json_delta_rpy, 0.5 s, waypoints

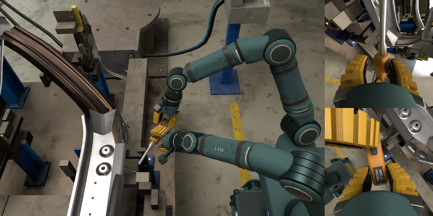R 579 -186 506, 29 34 -89, 87 -48 10, 32. L 594 -111 511, 65 -45 -61, 40 -48 78, 45. Camera 513 449 1434, 6 -61 -79, -100 -2 -6

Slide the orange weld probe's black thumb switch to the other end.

{"right": {"position": {"x": -0.1, "y": 0.1, "z": 0.9}, "rotation": {"roll": 0.2, "pitch": -0.1, "yaw": 0.0}, "grip": 0.26}, "left": {"position": {"x": -5.0, "y": -0.3, "z": 4.5}, "rotation": {"roll": 0.1, "pitch": 0.0, "yaw": -0.1}, "grip": 0.50}}
